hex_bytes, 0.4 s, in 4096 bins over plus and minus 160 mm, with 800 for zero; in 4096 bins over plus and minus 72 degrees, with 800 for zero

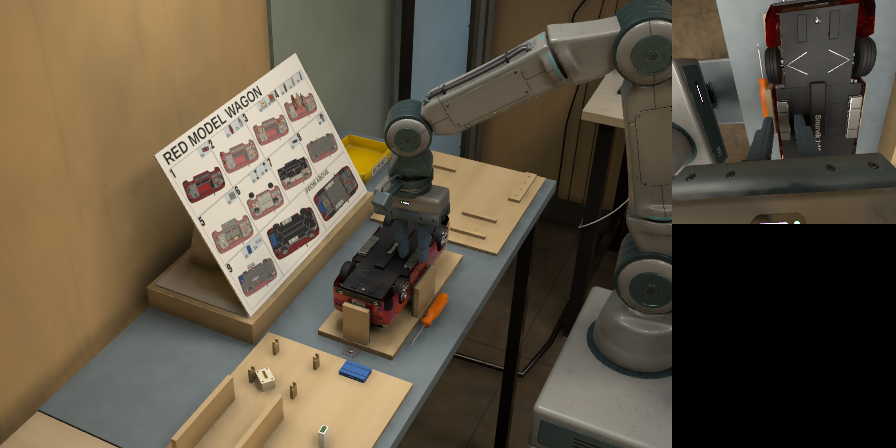R 113 863 1173, 6 100 -3, -88 7 47, 24. Camera 983, -1 57 82, 100 2 0

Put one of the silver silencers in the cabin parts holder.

80180885E800800800C7B
